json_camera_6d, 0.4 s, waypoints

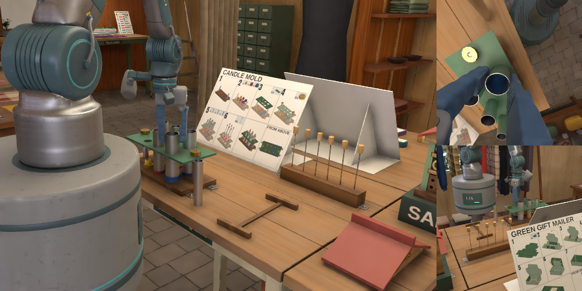R -150 -21 1196, -3 95 33, -100 -4 1, 39. Base. Camera 522, 3 -94 -33
{"arm": {"position": [-0.150, -0.021, 1.196], "rotation": [-0.027, 0.324, -0.946, -0.999, -0.040, 0.015], "gripper": 0.039}, "base": [0.000, 0.000, 0.000]}

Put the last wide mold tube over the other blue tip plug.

{"arm": {"position": [-0.150, -0.015, 1.198], "rotation": [-0.027, 0.325, -0.945, -0.999, -0.038, 0.015], "gripper": 0.029}, "base": [0.000, 0.000, 0.000]}
